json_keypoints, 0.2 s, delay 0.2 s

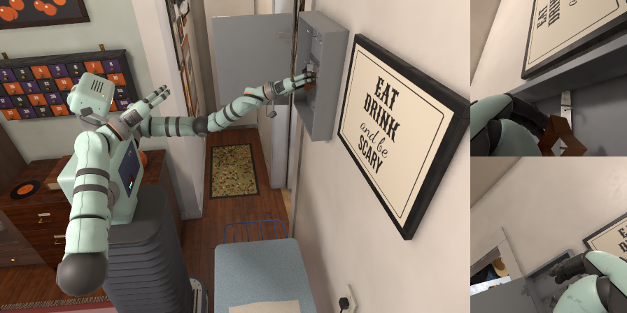R 273 -99 1650, 25 97 1, 87 -23 43, 81, tips 13 -10 103, 18 89 104, 3 90 105. L 759 68 1581, 98 21 5, -12 73 -67, 34, tips 13 -17 104, 18 -63 105, 3 -64 105. Camera 489 -835 1972, 0 80 -60, 100 -5 -7
{"right": {"points": [243.2, -215.5, 1648.9, 229.0, -87.8, 1628.2, 317.1, -110.7, 1671.2], "thumb": [12.6, -10.3, 103.3], "index": [17.8, 89.0, 104.3], "middle": [3.4, 89.6, 105.3]}, "left": {"points": [641.9, 43.4, 1575.3, 755.8, 87.9, 1563.0, 762.4, 48.9, 1599.2], "thumb": [12.6, -17.4, 104.2], "index": [17.5, -63.2, 105.1], "middle": [3.4, -64.1, 104.8]}}

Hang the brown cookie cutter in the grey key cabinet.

{"right": {"points": [242.4, -215.1, 1649.1, 228.0, -87.4, 1628.6, 316.0, -110.2, 1671.7]}, "left": {"points": [659.1, 44.9, 1568.6, 773.6, 84.8, 1561.5, 778.6, 56.5, 1587.5], "thumb": [11.5, -28.4, 102.3], "index": [17.5, -59.1, 104.1], "middle": [3.4, -55.1, 102.8]}}
